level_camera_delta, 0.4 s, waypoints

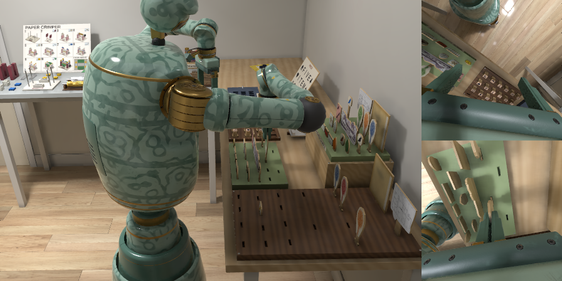R 180 641 1244, 0 100 0, 100 0 0, 3. L -25 527 1419, 0 100 0, -42 0 91, 110. Base. Camera 748, -1 47 88, 100 2 0

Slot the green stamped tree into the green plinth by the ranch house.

R501510500500499501497 L500500500 B500500500
